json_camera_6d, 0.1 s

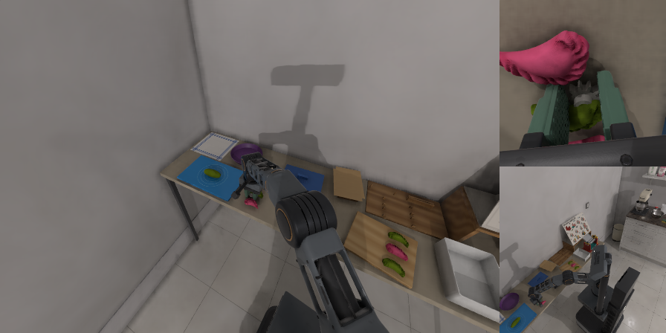R 10 123 806, 0 72 69, -88 -33 35, 28. Base. Head 33 44. Camera 669, 0 -72 -69
{"arm": {"position": [0.010, 0.123, 0.806], "rotation": [-0.476, 0.606, -0.637, -0.879, -0.327, 0.346], "gripper": 0.028}, "base": [0.000, 0.000, 0.000], "head": [0.580, 0.766]}

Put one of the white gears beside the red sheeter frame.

{"arm": {"position": [0.009, 0.122, 0.805], "rotation": [-0.476, 0.606, -0.637, -0.879, -0.327, 0.346], "gripper": 0.000}, "base": [0.000, 0.000, 0.000], "head": [0.580, 0.766]}
